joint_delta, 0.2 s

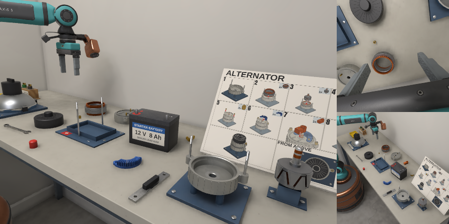R joints 17 -5 95 0 91 -25, 577 -158 201, -1 0 -100, -14 99 0, 96. Base. Camera 185 -1121 318, 71 65 -29, 68 -73 5

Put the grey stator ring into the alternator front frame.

R508533519498444418500
